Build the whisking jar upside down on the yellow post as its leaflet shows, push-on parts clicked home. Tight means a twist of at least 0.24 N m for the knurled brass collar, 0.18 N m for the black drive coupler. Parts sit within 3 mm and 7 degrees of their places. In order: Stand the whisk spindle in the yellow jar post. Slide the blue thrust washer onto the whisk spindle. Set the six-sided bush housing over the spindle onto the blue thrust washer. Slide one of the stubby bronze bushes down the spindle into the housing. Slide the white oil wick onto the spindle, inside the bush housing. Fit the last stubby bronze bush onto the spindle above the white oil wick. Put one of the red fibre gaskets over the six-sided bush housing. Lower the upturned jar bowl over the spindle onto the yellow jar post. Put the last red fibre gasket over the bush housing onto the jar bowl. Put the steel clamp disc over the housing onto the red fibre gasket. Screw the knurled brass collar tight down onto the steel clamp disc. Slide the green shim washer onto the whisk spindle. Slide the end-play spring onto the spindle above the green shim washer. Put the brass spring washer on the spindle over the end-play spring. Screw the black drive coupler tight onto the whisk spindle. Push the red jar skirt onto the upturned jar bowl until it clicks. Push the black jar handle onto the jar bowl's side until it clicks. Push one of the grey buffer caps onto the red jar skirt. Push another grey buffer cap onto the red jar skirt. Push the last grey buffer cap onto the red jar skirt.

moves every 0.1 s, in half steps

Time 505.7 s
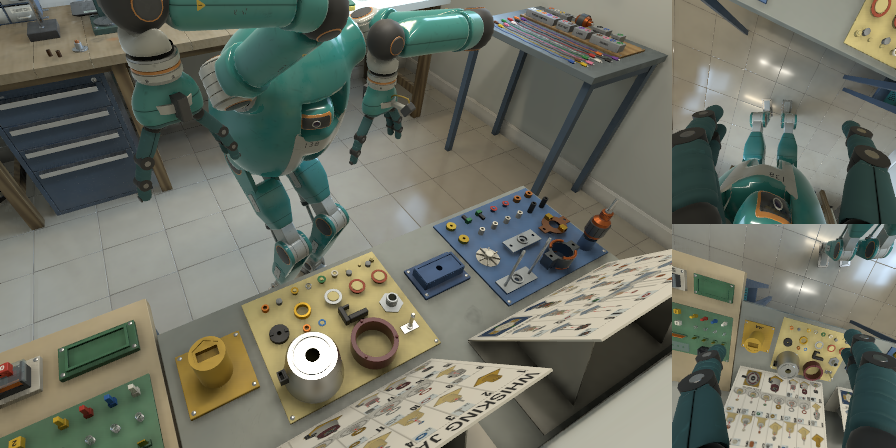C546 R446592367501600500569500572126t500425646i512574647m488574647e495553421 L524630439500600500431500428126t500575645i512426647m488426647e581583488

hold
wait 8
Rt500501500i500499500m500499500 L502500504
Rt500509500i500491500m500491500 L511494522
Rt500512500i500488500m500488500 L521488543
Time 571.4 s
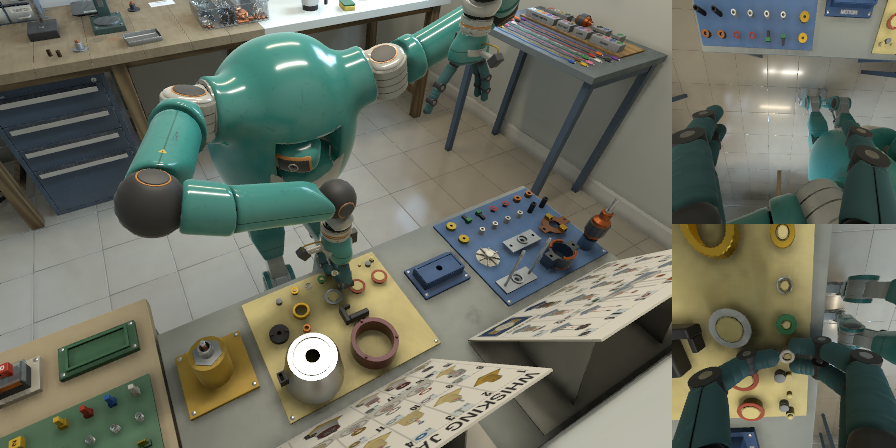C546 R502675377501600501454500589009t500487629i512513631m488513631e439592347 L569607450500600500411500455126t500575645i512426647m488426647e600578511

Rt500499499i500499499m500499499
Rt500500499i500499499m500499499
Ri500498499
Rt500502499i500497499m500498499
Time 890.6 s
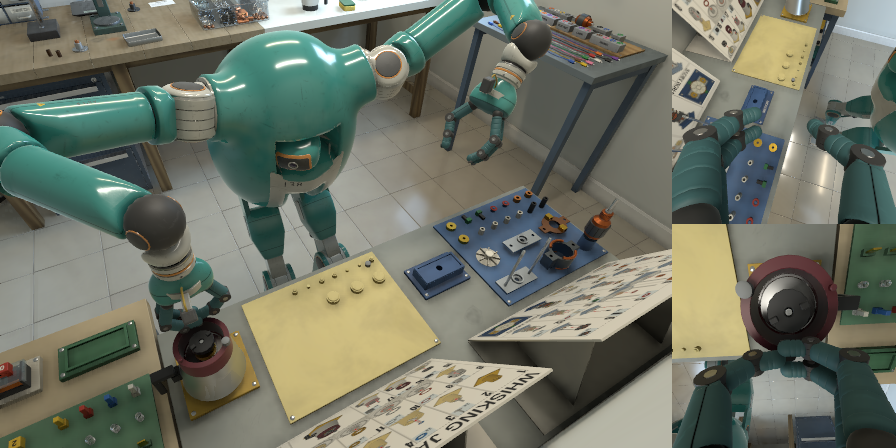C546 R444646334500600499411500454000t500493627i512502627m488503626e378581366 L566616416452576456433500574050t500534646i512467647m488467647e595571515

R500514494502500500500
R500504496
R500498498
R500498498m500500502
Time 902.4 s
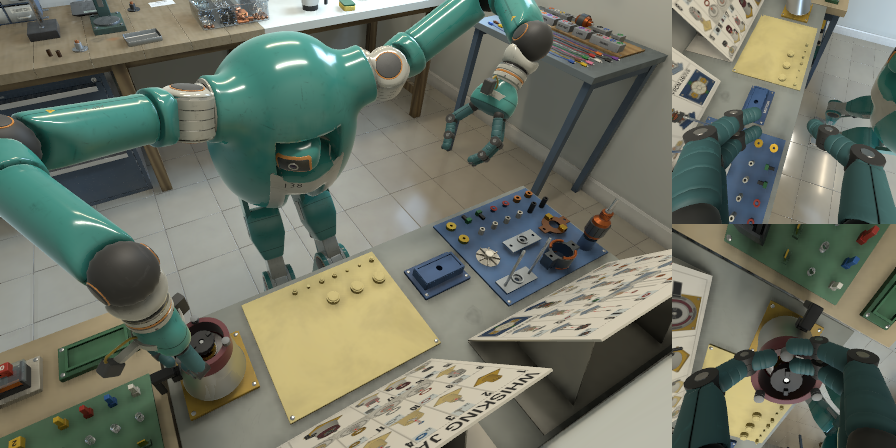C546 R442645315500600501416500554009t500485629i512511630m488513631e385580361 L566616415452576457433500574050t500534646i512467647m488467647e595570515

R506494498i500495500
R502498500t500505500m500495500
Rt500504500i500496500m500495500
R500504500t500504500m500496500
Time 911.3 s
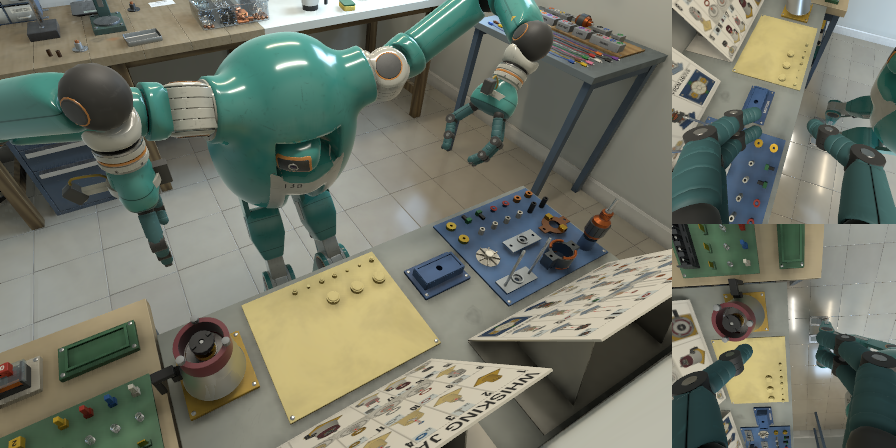C546 R434612350500600500454500589070t500456644i512543645m488543645e369577377 L566616415452576457433500574050t500534646i512467647m488467647e595571515

R500500500500500500500
R500500500
hold
hold
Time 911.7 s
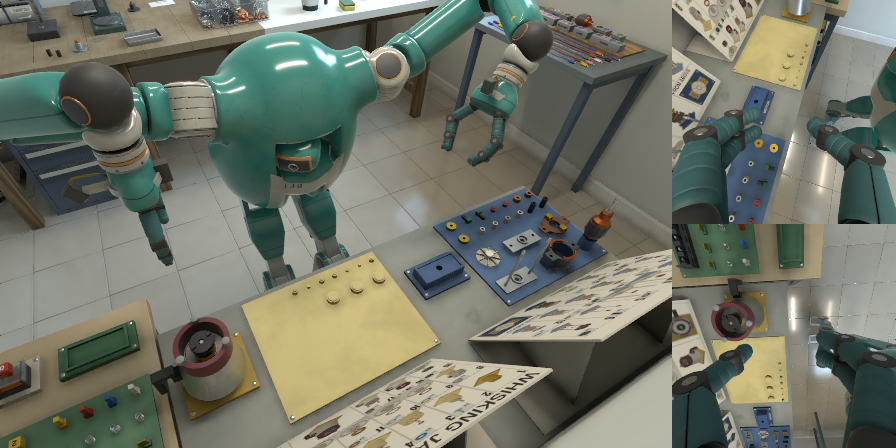C546 R434612350500600500454500589070t500456644i512543645m488543645e369577377 L566616415452576457433500574050t500534646i512467647m488467647e595571515

hold
hold
hold
hold
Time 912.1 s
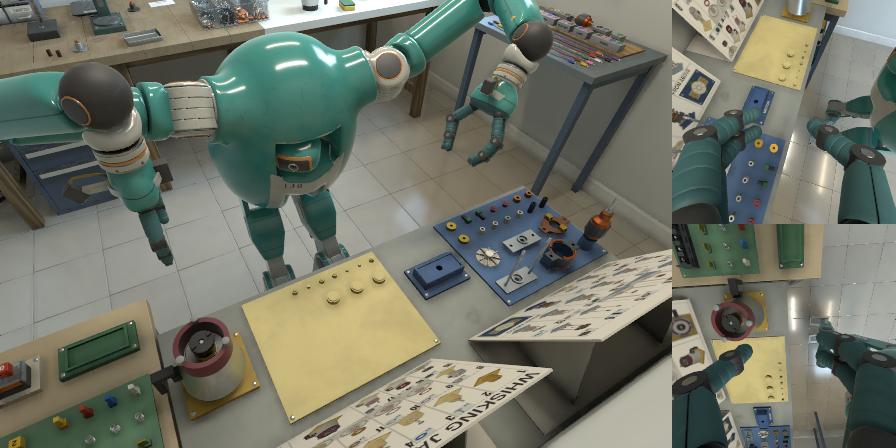C546 R434612350500600500454500589070t500456644i512543645m488543645e369577377 L566616415452576457433500574050t500534646i512467647m488467647e595571515

done
